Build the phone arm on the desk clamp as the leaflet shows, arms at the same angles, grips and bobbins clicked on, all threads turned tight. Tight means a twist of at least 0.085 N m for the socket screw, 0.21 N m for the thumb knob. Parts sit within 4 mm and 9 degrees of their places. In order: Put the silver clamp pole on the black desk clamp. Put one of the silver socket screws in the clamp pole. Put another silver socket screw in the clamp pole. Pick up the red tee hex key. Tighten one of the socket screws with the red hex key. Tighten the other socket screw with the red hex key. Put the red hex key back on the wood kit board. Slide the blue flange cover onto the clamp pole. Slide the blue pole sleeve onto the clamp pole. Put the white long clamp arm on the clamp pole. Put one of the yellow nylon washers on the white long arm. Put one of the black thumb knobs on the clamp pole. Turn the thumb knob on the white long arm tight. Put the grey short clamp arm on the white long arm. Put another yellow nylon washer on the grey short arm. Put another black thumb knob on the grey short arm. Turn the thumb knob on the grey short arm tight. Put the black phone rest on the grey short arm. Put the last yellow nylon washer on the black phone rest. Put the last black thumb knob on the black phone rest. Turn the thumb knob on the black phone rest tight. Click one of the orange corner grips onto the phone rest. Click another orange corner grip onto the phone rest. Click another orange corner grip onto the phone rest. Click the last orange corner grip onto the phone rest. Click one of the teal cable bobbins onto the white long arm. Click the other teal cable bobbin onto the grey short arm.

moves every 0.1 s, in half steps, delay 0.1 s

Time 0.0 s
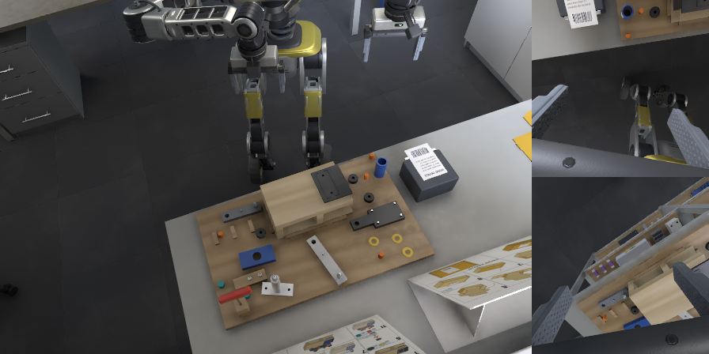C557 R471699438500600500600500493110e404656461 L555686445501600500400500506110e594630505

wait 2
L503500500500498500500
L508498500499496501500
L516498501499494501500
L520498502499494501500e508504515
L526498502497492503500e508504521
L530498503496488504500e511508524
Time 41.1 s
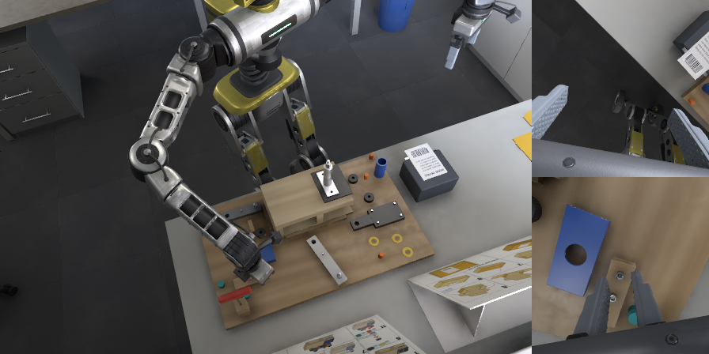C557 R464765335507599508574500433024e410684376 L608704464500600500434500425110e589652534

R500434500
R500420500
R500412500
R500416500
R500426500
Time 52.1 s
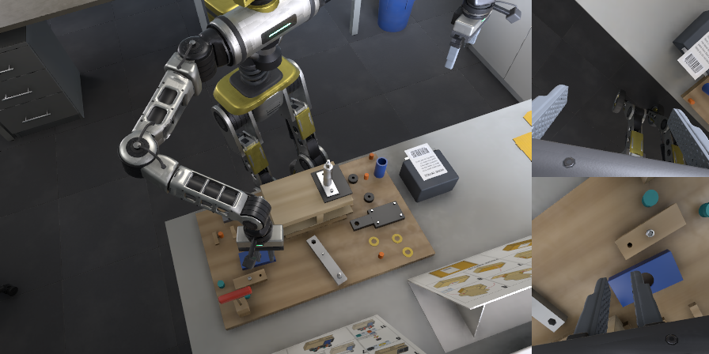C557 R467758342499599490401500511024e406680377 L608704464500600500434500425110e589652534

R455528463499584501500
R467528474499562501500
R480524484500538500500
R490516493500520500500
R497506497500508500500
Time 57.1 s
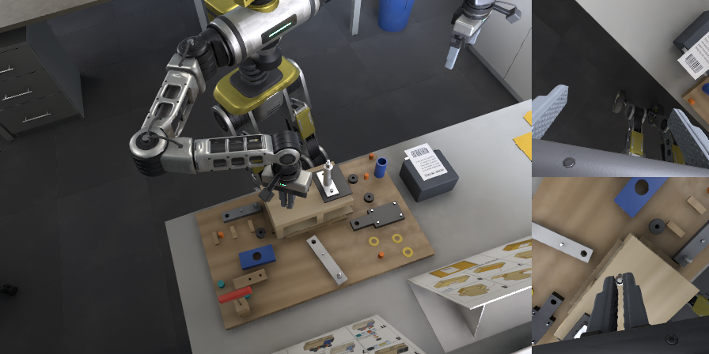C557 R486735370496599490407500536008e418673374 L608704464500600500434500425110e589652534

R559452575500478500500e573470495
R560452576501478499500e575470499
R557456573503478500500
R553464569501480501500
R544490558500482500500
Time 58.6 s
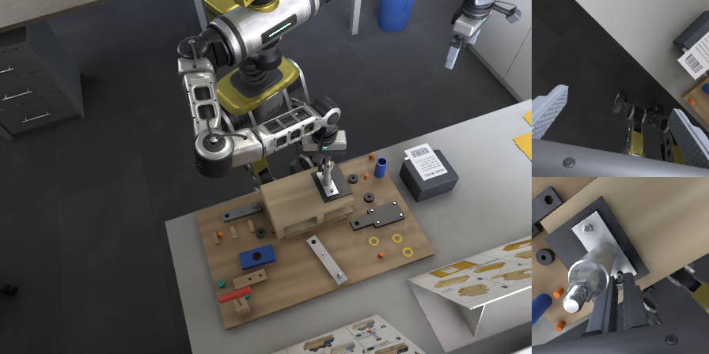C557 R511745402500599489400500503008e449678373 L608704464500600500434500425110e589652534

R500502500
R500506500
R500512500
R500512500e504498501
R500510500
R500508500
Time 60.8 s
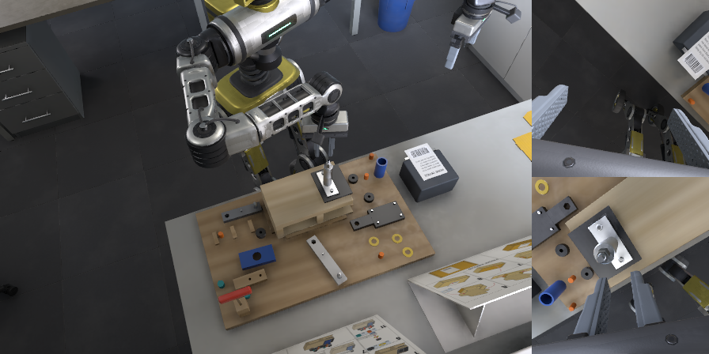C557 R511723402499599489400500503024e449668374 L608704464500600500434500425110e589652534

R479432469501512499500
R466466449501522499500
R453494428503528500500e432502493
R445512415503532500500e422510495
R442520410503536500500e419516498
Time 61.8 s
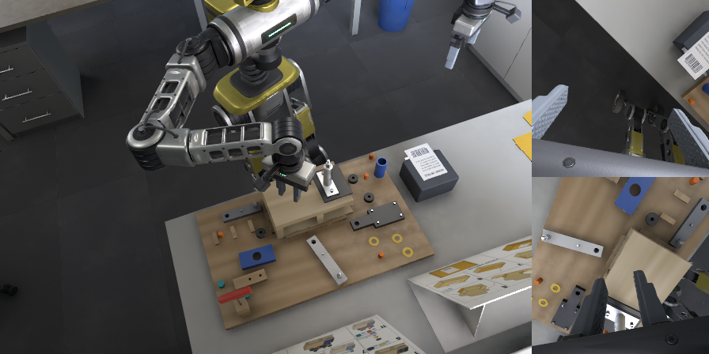C557 R488717367497600495413500549030e418668374 L608704464500600500434500425110e589652534

R441522408501536499500
R441522408501536499500
R442522410501536499500
R442522410500536497500e487500505
R441522408500536497500e497502500
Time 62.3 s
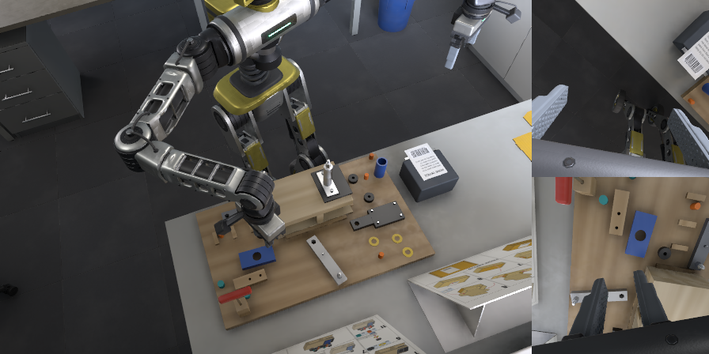C557 R470724340497600499437499578030e409672376 L608704464500600500434500425110e589652534

R442522407500536497500e508506497
R447524414501534499500
R454524424500530497500
R464524442499522499500
R479524464500514500500
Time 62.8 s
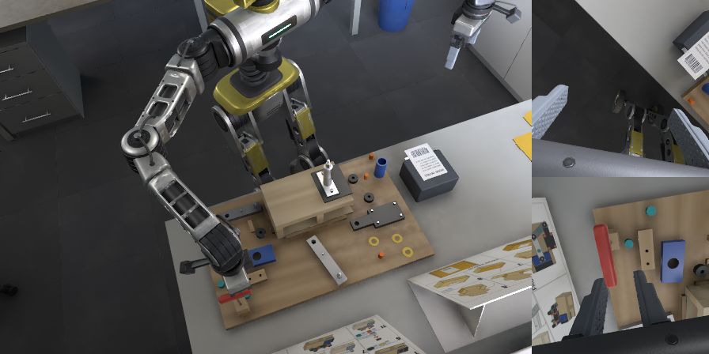C557 R455730317499600500464499593030e412673375 L608704464500600500434500425110e589652534

R492516482500506500500
hold
R501500499
hold
hold
R499500501499504499500
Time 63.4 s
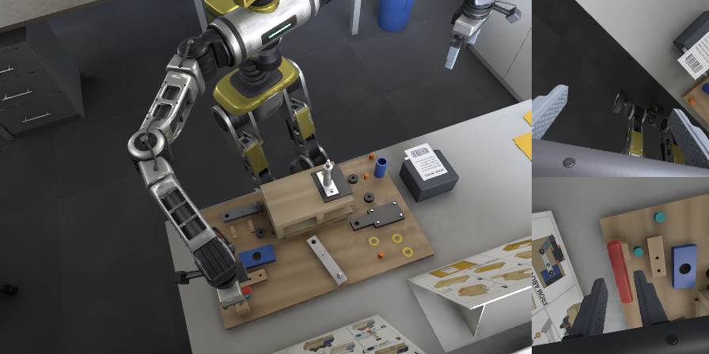C557 R453733314499600501468499595030e415675374 L608704464500600500434500425110e589652533

R497500500499508499500
R497500500
hold
hold
R500510500
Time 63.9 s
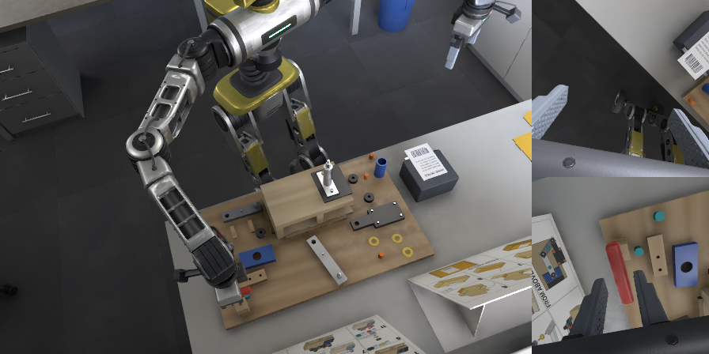C557 R453733314500600500471500596030e414675375 L608704464500600500434500425110e589652533

R500524500500498500500
R500544500
R499554501500498500500
R500546500
R500528500
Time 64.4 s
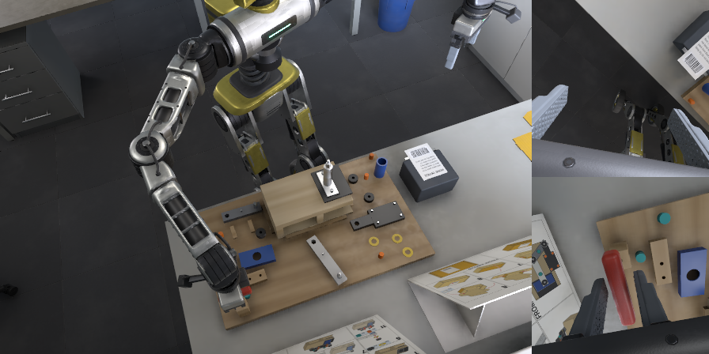C557 R452741314500600500470500595030e414678374 L608704464500600500434500425110e589652533

R500514500
hold
hold
R500500500499500501496
hold
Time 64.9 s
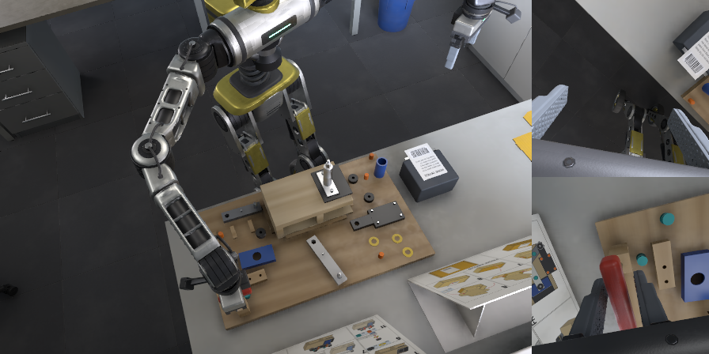C557 R452745314500600500470500595029e415679374 L608704464500600500434500425110e589652533

R500500500500500500496
hold
R501500501500500500496
hold
R500500500500500500496
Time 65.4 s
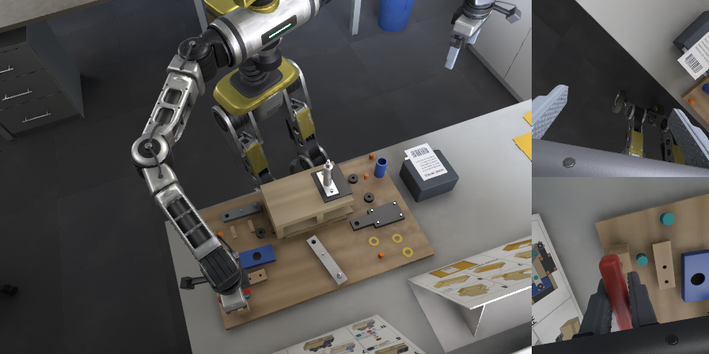C557 R453745314500600499470501595018e414679374 L608704464500600500434500425110e589652533

hold
R500500500500500500496
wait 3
R500484500
R500462500
R500436500
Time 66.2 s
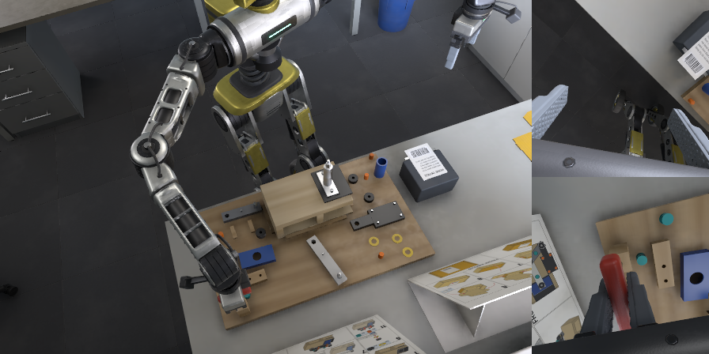C557 R452744314500600499470500595016e414679374 L608704464500600500434500425110e589652533

R500416500
R504406504500492500500
R510412512500482500500
R522432526500462500500
R535454541501438501500
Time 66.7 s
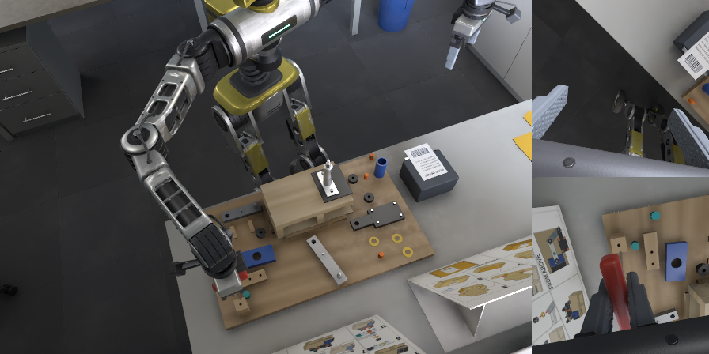C557 R454721316500600499461501592016e413672375 L608704464500600500434500425110e589652533

R547476555501416501500
R556490563501404499500e492490503
R559498569501398499500
R559498569500396500500
R559500569500396500500
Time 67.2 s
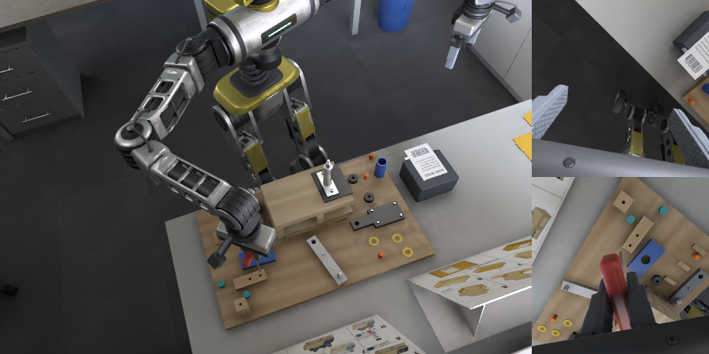C557 R468716332500600499405501532016e411669376 L608704464500600500434500425110e589652533

R560498570503396500500
R560498570501396501500
R559496569500396500500
R559496569501396499500
R559498569501398499500e534492493
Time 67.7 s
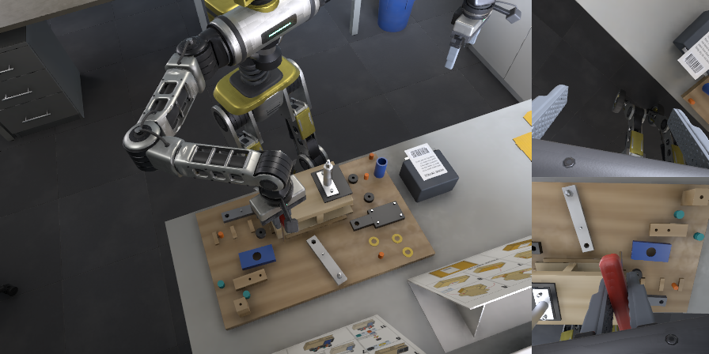C557 R484716351500600500421500439016e416669374 L608704464500600500434500425110e589652534

R560498568500398500500
R560496568500396500500
R559498569501396501500
R559498569501396499500
R559498569501396499500
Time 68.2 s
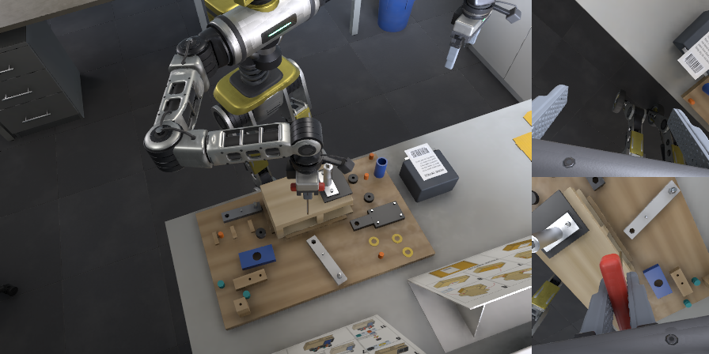C557 R500715369500600500505500400016e427668372 L608704464500600500434500425110e589652534

R557498568500398500500e559494501
R553500561500406500500e560494504
R545504551500420500500e553496506
R531510537501444499500e537502505
R518510522501468499500e520506502
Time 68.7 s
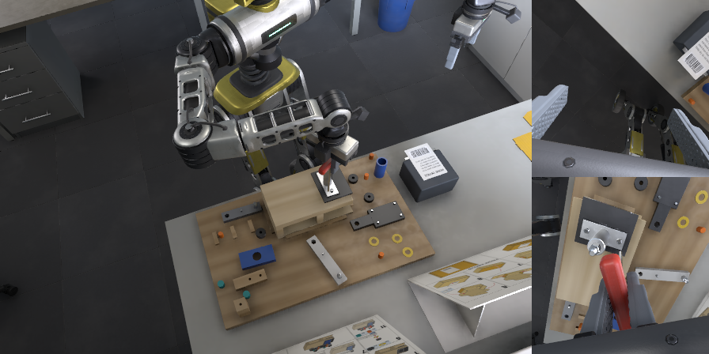C557 R513715384500600500575501434016e443667373 L608704464500600500434500425110e589652534

R507508510500486500500
hold
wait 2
R499502499500500500500
R501506499500498500500
R501510499500496500500
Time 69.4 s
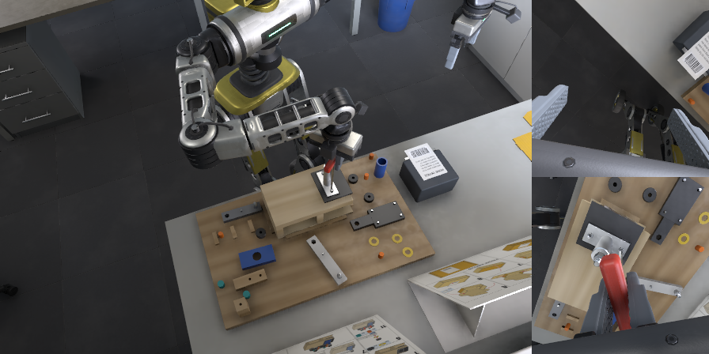C557 R516717387500600500584500446016e445668373 L608704464500600500434500425110e589652534

R500512500
R500510500
R500506500
R500504500
hold
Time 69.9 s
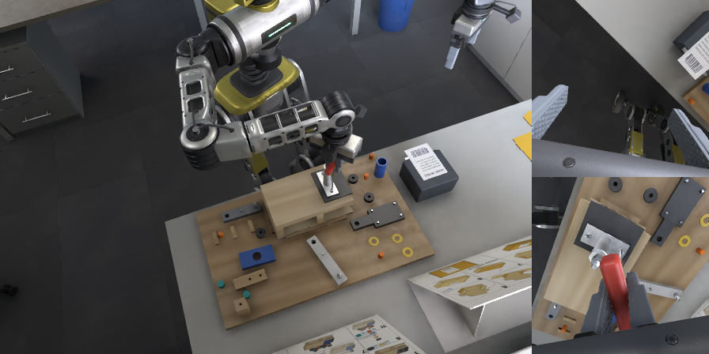C557 R516719387500600500585500448016e446669373 L608704464500600500434500425110e589652534

hold
R500500500500546500500
R500500500500592500500
R500500500500610500500
R499502499500610500500
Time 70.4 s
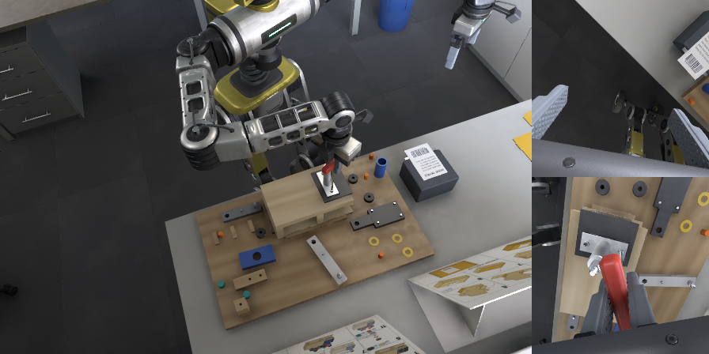C557 R516720387500600500563500423016e446669373 L608704464500600500434500425110e589652534

R497502500500612500500
R499502501500612500500e501490501
R500502500499612501500
R500502500500612503500
R500502500500612500500
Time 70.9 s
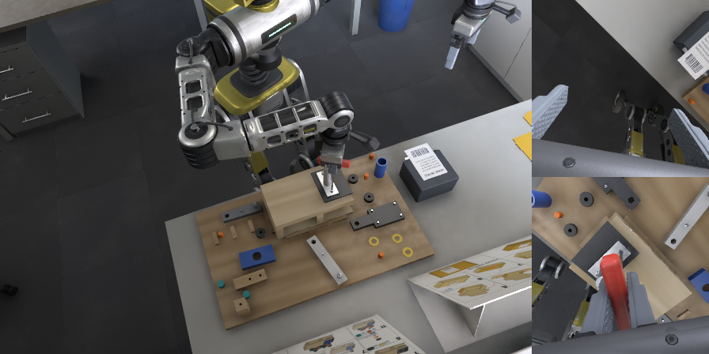C557 R516720387501600500465500406016e445668373 L608704464500600500434500425110e589652534

R500502500500612500500
R500502500500612500500
R500502500500612500500
R500502500500610500500e501490501
R500502500500610500500
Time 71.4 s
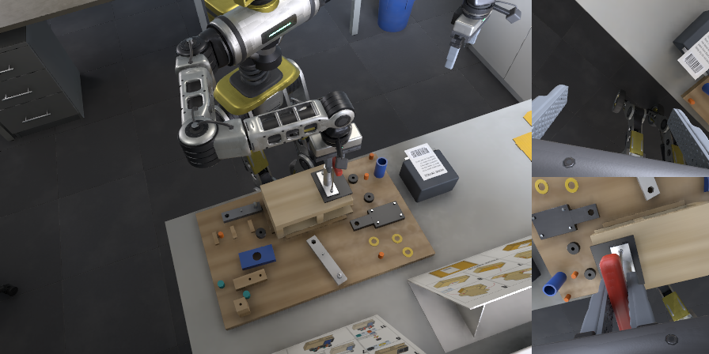C557 R516720387500600499401500483016e445667373 L608704464500600500434500425110e589652534

R500502500500612500500
R500502500500612500500
R500502500500612500500
R500500500501604499500
R500498500501560499500
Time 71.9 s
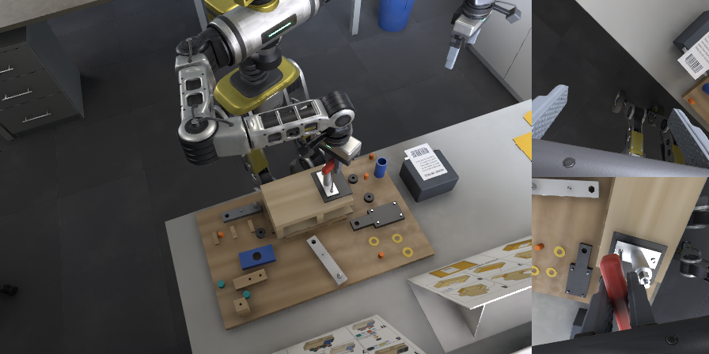C557 R516720387500600499428500569016e445665373 L608704464500600500434500425110e589652534

R500494500500510500500
R500486500501472501500
R500480500500450500500
R500488500500422500500e497496500
R500496500500400500500e500500500
